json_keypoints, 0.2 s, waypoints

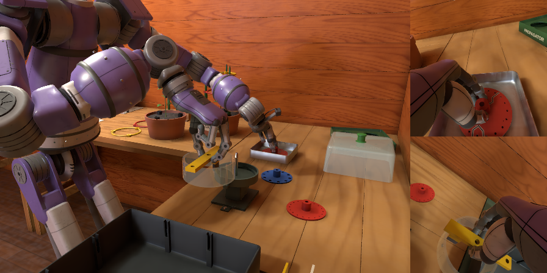R 500 -86 204, 0 0 -100, 100 2 0, 17, tips 16 31 124, 24 62 125, 6 62 125, -10 43 56. L 480 495 30, 34 15 -93, 31 -95 -4, 15, tips 14 -28 124, 25 -59 126, 7 -58 125, -10 -43 56. Base. Camera 779 -630 434, -45 84 -30, 88 47 -1
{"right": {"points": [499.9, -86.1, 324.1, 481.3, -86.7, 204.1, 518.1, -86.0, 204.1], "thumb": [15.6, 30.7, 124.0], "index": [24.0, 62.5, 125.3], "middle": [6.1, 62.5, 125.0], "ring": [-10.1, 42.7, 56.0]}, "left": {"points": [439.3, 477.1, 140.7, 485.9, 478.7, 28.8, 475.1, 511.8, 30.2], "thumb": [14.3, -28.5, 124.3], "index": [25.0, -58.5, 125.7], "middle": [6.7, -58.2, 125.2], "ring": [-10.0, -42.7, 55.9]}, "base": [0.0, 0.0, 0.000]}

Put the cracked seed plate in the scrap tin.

{"right": {"points": [499.9, -86.0, 324.2, 488.7, -86.4, 204.2, 510.6, -86.0, 204.2], "thumb": [18.4, 49.6, 118.0], "index": [22.5, 53.0, 122.4], "middle": [6.0, 54.3, 121.4], "ring": [-10.1, 42.8, 55.9]}, "left": {"points": [439.1, 476.8, 137.7, 483.8, 484.6, 26.1, 477.1, 505.3, 27.0], "thumb": [14.3, -27.5, 124.3], "index": [24.9, -59.5, 125.7], "middle": [6.7, -59.2, 125.2], "ring": [-9.9, -42.7, 55.8]}, "base": [-0.1, -0.1, 0.000]}
